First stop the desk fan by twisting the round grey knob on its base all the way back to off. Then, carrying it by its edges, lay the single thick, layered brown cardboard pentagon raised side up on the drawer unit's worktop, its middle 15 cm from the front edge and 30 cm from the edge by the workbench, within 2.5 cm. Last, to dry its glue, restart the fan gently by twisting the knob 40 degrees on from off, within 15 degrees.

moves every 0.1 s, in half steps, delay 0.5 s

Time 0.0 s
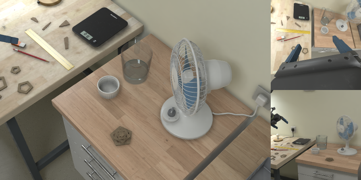C554 R398721465567564539572457446110

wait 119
R515500490500504500500
R535502478500510500500
R558502464500516500500
R570504454500522500500
R584504440503526500500
R593506428503528500500
R593506420501528499500
R588506419501530499500
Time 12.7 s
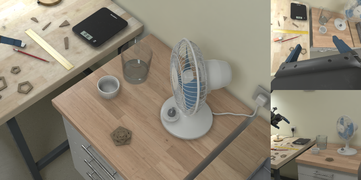C554 R405722461569564534569457442110

R585508416501530499500
R585512413503530500500
R583514413504530499500
R583516410504530499500
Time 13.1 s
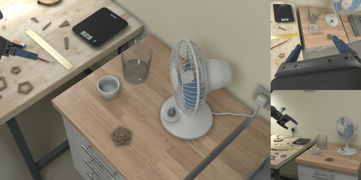C554 R420723449573564524559458431110

R581520417506528497500
R584524423506528497500
R590534440508528494500
R596542457511528494492
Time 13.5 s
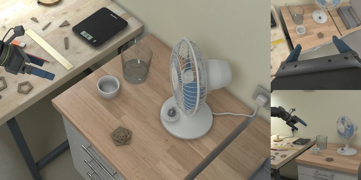C554 R440725430577563508541460418110

R596552491514524494500
R591554522515520493484
R585558547514516491500
R581558563514514491493
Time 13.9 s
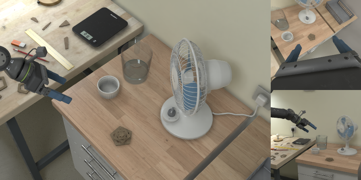C554 R457730414579562496524464410110

R574556570515512493500
R571558573515514493493
R569558573515514493500
R570560571513514493492
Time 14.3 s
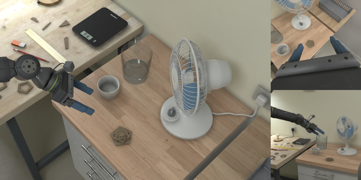C554 R476741416580559490508473404094

R570558563513514493500
R576564560513516493493
R580564547513516493500
R585566536513518493493
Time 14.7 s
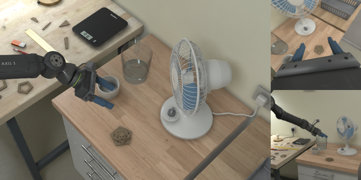C554 R491753431582556488497483402080

R588564522511516494500
R591568513508516494500
R585560499507512496500
R576554494504508496500
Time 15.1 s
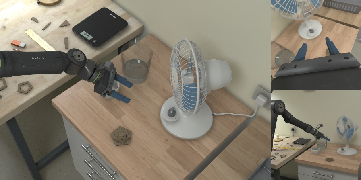C554 R504764442583554484487491401065

R561540489503504497500
R541530493
R520514494
R507506499
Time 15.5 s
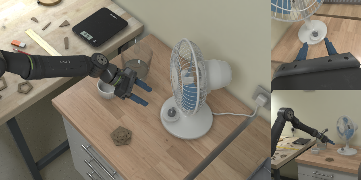C554 R524780446582552478475499403058

hold
hold
hold
R500500500
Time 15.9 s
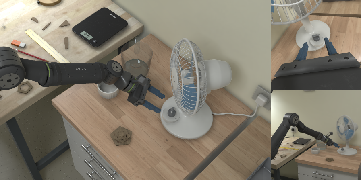C554 R534786444582552477473500404058

hold
hold
hold
hold
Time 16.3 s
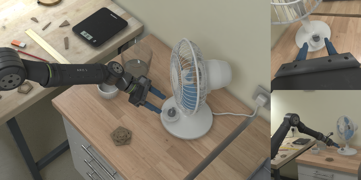C554 R534786444582552477473500404058

hold
hold
hold
hold
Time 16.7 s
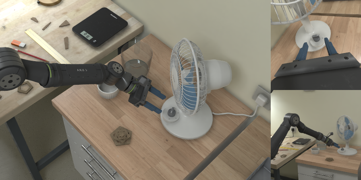C554 R534786444582552477473500404058

hold
hold
hold
hold
